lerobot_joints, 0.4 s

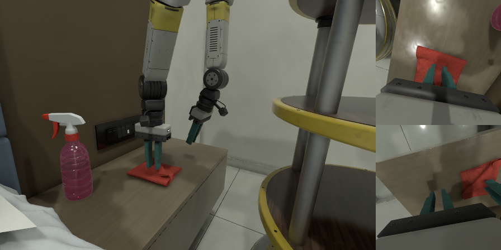R joints 4 89 -8 93 -1 -23 -3, 584 -178 88, 34 0 -94, 0 100 0, 21. L joints -3 106 12 48 -41 33 -47, 635 5 43, 0 0 -100, 99 14 0, 21. Camera 267 475 345, 44 -86 -26, -88 -46 4
{"right_j1.pos": 4.0, "right_j2.pos": 89.2, "right_j3.pos": -8.1, "right_j4.pos": 93.0, "right_j5.pos": -1.0, "right_j6.pos": -22.7, "right_j7.pos": -3.2, "right_grip.pos": 19, "left_j1.pos": -2.9, "left_j2.pos": 105.9, "left_j3.pos": 11.6, "left_j4.pos": 47.8, "left_j5.pos": -40.7, "left_j6.pos": 32.6, "left_j7.pos": -46.6, "left_grip.pos": 19}

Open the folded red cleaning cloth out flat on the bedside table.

{"right_j1.pos": 4.0, "right_j2.pos": 89.2, "right_j3.pos": -8.1, "right_j4.pos": 93.0, "right_j5.pos": -1.0, "right_j6.pos": -22.7, "right_j7.pos": -3.2, "right_grip.pos": 19, "left_j1.pos": -2.8, "left_j2.pos": 107.1, "left_j3.pos": 11.6, "left_j4.pos": 46.4, "left_j5.pos": -40.6, "left_j6.pos": 32.2, "left_j7.pos": -46.5, "left_grip.pos": 19}
